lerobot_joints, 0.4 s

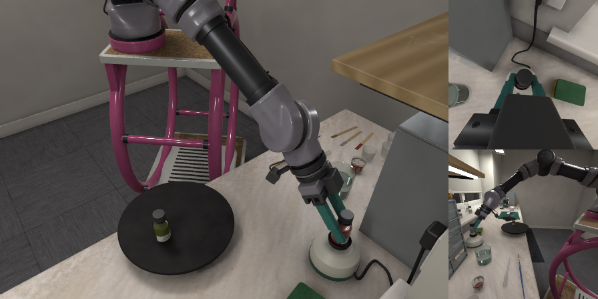R joints -24 70 30 69 -32 19 -18, 820 494 106, 22 52 -82, 92 -39 0, 33. Camera 1278 316 656, -77 -10 -63, -12 99 0
{"j1.pos": -24.4, "j2.pos": 69.8, "j3.pos": 30.2, "j4.pos": 69.2, "j5.pos": -32.3, "j6.pos": 18.8, "j7.pos": -18.4, "grip.pos": 41}

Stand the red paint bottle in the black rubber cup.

{"j1.pos": -24.5, "j2.pos": 70.2, "j3.pos": 30.1, "j4.pos": 69.0, "j5.pos": -32.3, "j6.pos": 18.5, "j7.pos": -18.3, "grip.pos": 29}
